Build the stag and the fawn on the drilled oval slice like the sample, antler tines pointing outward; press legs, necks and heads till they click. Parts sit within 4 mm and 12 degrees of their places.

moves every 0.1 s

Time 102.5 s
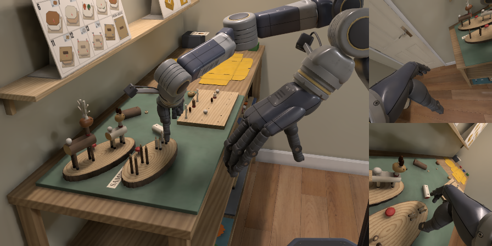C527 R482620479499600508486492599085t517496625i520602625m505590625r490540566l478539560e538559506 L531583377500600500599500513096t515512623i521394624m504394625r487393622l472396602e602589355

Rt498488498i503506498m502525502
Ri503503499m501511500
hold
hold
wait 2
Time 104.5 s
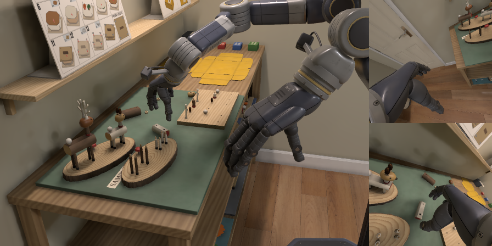C527 R477618501498600502442497581073t515503625i524591625m506591625r490540566l479539560e538555540 L531583377500600500599500513096t515512623i521394624m504394625r487393622l472396602e602589355

R498522513499488499500e505507516
R499521507e503505507
R500517503e501508499
R501509501500500500500
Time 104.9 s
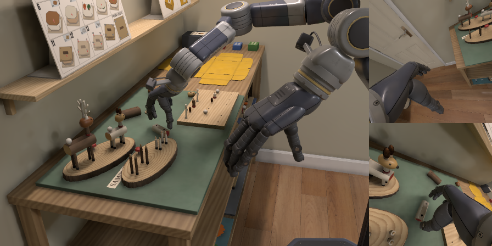C527 R477627504499600502435498576073t515503625i524591625m506591625r490540566l479539560e540558545 L531583377500600500599500513096t515512623i521394624m504394625r487393622l472396602e602589355

hold
hold
R500506500
R499512499499499500500
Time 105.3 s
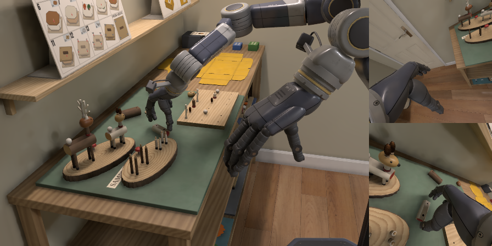C527 R476629503499600501435498576073t515503625i524591625m506591625r490540566l479539560e540559544 L531583377500600500599500513096t515512623i521394624m504394625r487393622l472396602e602589355

R499513499
R500510500
R501508500
R501506501
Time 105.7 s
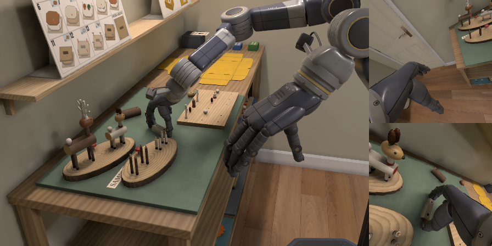C527 R476633503499600501434499575073t515503625i524591625m506591625r490540566l479539560e540562543 L531583377500600500599500513096t515512623i521394624m504394625r487393622l472396602e602589355

R501503501
hold
hold
Rt500503500i500495500m500496500
Rt500504500i500494500m500495500
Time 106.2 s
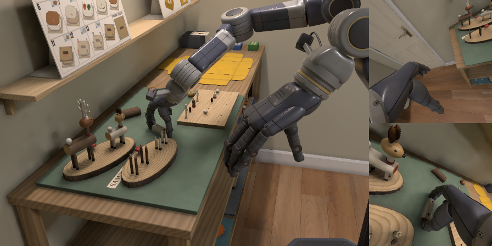C527 R476634503499600501434499575070t515504625i524588625m506589625r490540566l479539560e540563543 L531583377500600500599500513096t515512623i521394624m504394625r487393622l472396602e602589355

Ri500494500m500495500
Rt500504500i500494500m500495500
Ri500495500m500495500
Rt500503500i500495500m500495500
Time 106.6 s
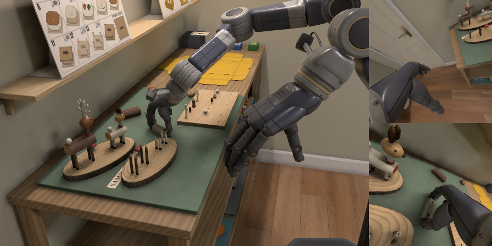C527 R476634503499600501434499575059t515508625i524582625m506583625r490540566l479539560e540563543 L531583377500600500599500513096t515512623i521394624m504394625r487393622l472396602e602589355

Rt500504500i500495500m500495500
Rt500499500i500500501m500495500
Rt500501500i500499500m501500500
Rt500508500i500497500m500498500r500500499l500500499
Rt501516499i499493499m500495499r500500497l500500497
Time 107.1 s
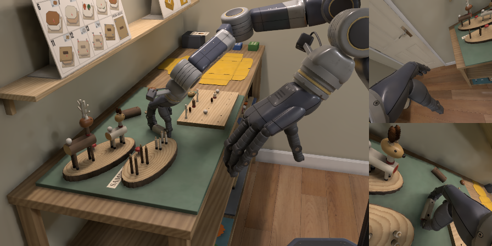C527 R476634503499600501434499575058t515508625i524580626m506581625r490540566l479539560e540563543 L531583377500600500599500513096t515512623i521394624m504394625r487393622l472396602e602589355

Rt501519498i499492499m500492498
R501498501t501517498i499491499r500500497
R501493501t501518498i500489499m500490498r500500497l501500498
R501486501500499501500l501500498
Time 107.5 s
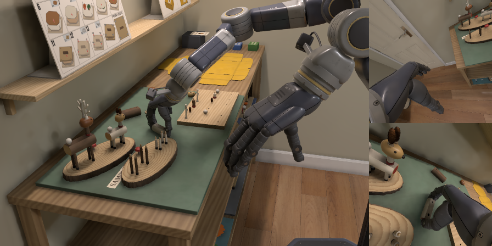C527 R476633503499600501434499575055t515510624i523580626m506580625r490540563l479540557e540562543 L531583377500600500599500513096t515512623i521394624m504394625r487393622l472396602e602589355

R501479500500496501500r500500497l500500498e499487506
R502476499500492500500r500500497l500500498e499484508
R501479498500487500500
R501484497500484500500r500501497l500501498
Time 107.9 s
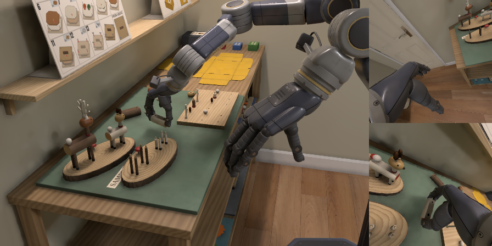C527 R476623502498600501426498567055t515510624i524579626m507580625r490540559l479540554e541556548 L531583377500600500599500513096t515512623i521394624m504394625r487393622l472396602e602589355

R501486497500482500500
R502487496500482500500
R502489496500482500500r499501499l500501498e505492513
R502490495499481500500e505490513
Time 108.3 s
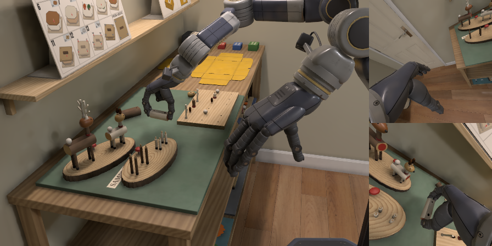C527 R476619500498600501412498547055t515510624i524579626m507580625r490541557l479541552e543553554 L531583377500600500599500513096t515512623i521394624m504394625r487393622l472396602e602589355

R501490495499481500500
R502491494500482500500r500502499
R502492493500482500500
R502493492500482500500
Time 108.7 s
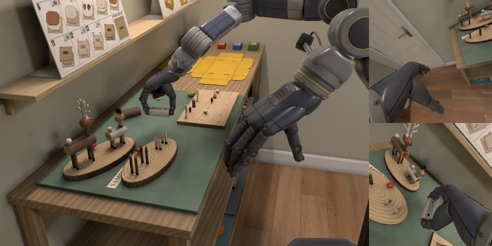C527 R477614497498600500401498517055t515510624i524579626m507580625r490543556l478541551e546550559 L531583377500600500599500513096t515512623i521394624m504394625r487393622l472396602e602589355

R501494491500482500500
R501495491499482500500e504497507
R502496491499482500500e503498505
R502497491500482500500e502500503
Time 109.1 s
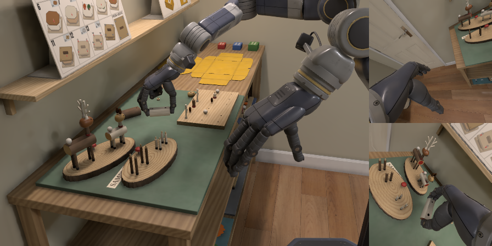C527 R477612493499600500401499489055t515510624i524579626m507580625r490543556l478541551e547549562 L531583377500600500599500513096t515512623i521394624m504394625r487393622l472396602e602589355

R502498491500482500500e502502503
R502499491500481500500e502502503
R502499491500481500500e500502500
R502499490499482500500
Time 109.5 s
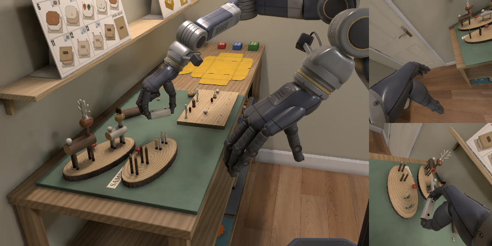C527 R477612488499600500408499461055t515510624i524579626m507580625r490543556l478541551e548550563 L531583377500600500599500513096t515512623i521394624m504394625r487393622l472396602e602589355

R503500490499482500500
R503499490500482500500
R502499489500481500500
R502500489500481500500
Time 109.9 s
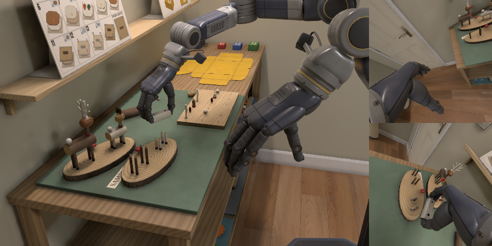C527 R478612483500600499423499437055t515510624i524579626m507580625r490543556l478541551e547553561 L531583377500600500599500513096t515512623i521394624m504394625r487393622l472396602e602589355

R502500489500482500500
R502499489500482501500e495506490
R503501489500481501500
R502502489500482500500
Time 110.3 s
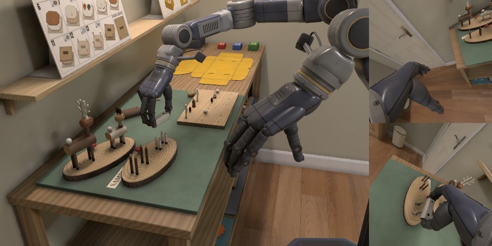C527 R478612478499600499443499418055t515510624i524579626m507580625r490543556l478541551e545557557 L531583377500600500599500513096t515512623i521394624m504394625r487393622l472396602e602589355

R502506491500485500500
R502508493500488500500t502519498m499491498
R502509497500493500500
R501510500
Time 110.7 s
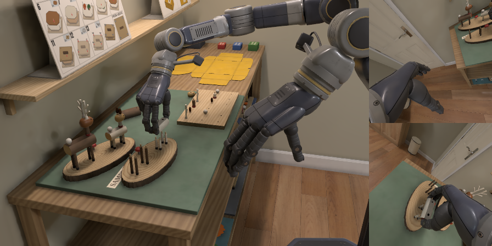C527 R478616475500600499459499409055t516510624i524579626m506580625r490543556l478541551e544562552 L531583377500600500599500513096t515512623i521394624m504394625r487393622l472396602e602589355

R501506501
hold
hold
hold
R501501501
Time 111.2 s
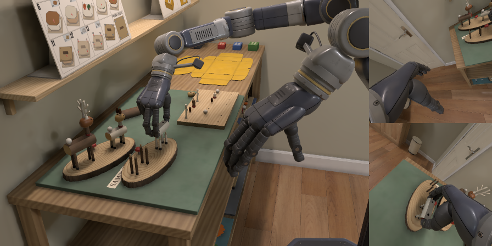C527 R478617475500600499459499409055t516510624i524579626m506580625r490543556l478541551e544563552 L531583377500600500599500513096t515512623i521394624m504394625r487393622l472396602e602589355

R502502501
R501502501
R500502500500501501500
R499503500
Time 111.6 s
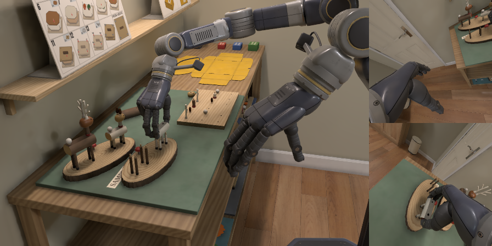C527 R478619475500600499458499409055t516510624i524579626m506580625r490543556l478541551e544563552 L531583377500600500599500513096t515512623i521394624m504394625r487393622l472396602e602589355

R500503500
R501502500
R501502501
hold
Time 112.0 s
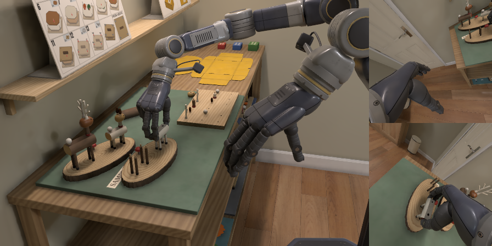C527 R478620474499600499458499409055t516510624i524579626m506580625r490543556l478541551e544564552 L531583377500600500599500513096t515512623i521394624m504394625r487393622l472396602e602589355

hold
hold
hold
hold
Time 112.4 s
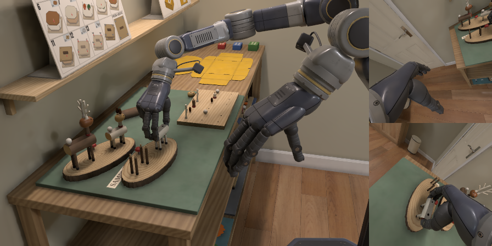C527 R478620474499600499458499409055t516510624i524579626m506580625r490543556l478541551e544564552 L531583377500600500599500513096t515512623i521394624m504394625r487393622l472396602e602589355

Rt500519498m500491498
hold
Rt500511499i499494499m500494499
Rt500502500i500499500m500499500
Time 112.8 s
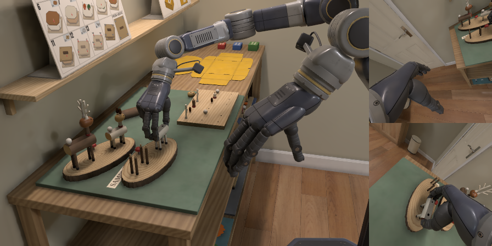C527 R478620474499600499458499409055t516509624i524579626m506580625r490543556l478541551e544564552 L531583377500600500599500513096t515512623i521394624m504394625r487393622l472396602e602589355

Rt501499500i500501500m500501500
Rt501498500i500503500m500503500
Rt500497500i500504500m500504500
Rt500495500i500509500m500507500r500499501l500499501
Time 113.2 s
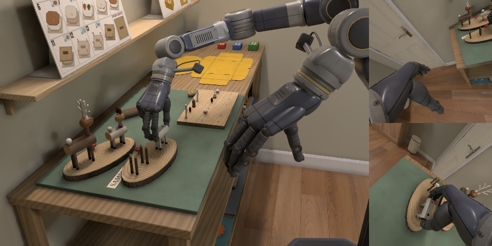C527 R478620474499600499458499409061t516507624i524582626m506582625r490543556l478541551e544564552 L531583377500600500599500513096t515512623i521394624m504394625r487393622l472396602e602589355

Rt499487500i500515500m500515500r500500503l501497503
Rt499490500i500514500m500514500r500499504l500499504
Rr500497504l500499503
Rr500498506l500501504
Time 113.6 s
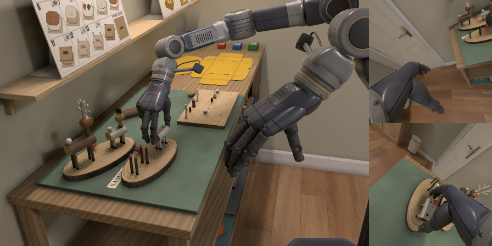C527 R478620474499600499458499409088t515495624i524598626m506597625r490541560l478540554e544564552 L531583377500600500599500513096t515512623i521394624m504394625r487393622l472396602e602589355

Rl501499504
Rr500500504l501500504
R501497501l501499502
R501491501l500500502
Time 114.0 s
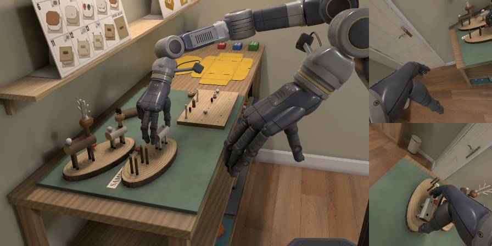C527 R478620474499600499458499409088t515495624i524599626m506598625r490540565l479539558e544564552 L531583377500600500599500513096t515512623i521394624m504394625r487393622l472396602e602589355

R501483501r500500501l500500501e498489501
R501475502e497484502
R500474507501501500500
R497479518501504501500
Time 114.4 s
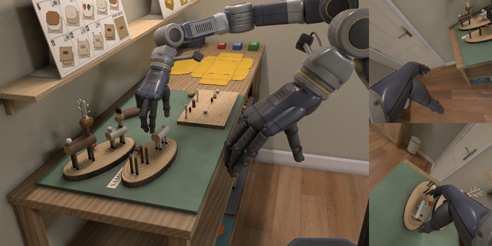C527 R477611476499600500458499409088t515495624i524599626m506598625r490540566l479539560e543558553 L531583377500600500599500513096t515512623i521394624m504394625r487393622l472396602e602589355

R493486529501507502500
R490494540501510503500
R489498547501512504500e514496525
R489500550502514504500e515493525
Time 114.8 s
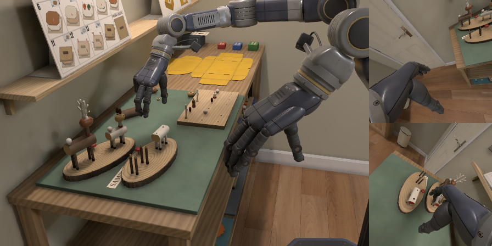C527 R473607492495600502445499416088t515495624i524599626m506598625r490540566l479539560e549556563 L531583377500600500599500513096t515512623i521394624m504394625r487393622l472396602e602589355

R488499550503515504500e515494522
R488499550503515504500e514495519
R487500549504514504500e512496515
R487501546504513503500e509495511
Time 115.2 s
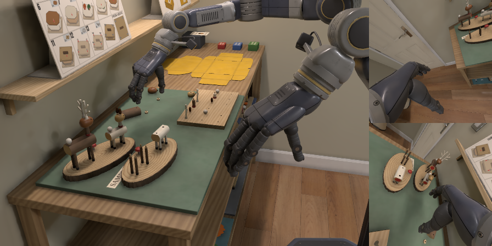C527 R468607515490599508428499431088t515495624i524599626m506598625r490540566l479539560e555554572 L531583377500600500599500513096t515512623i521394624m504394625r487393622l472396602e602589355

R486503541503512503500e506498507
R484507533502510502500e500502500
R481513524502507501500e495506493
R475520517502505502500e487512484
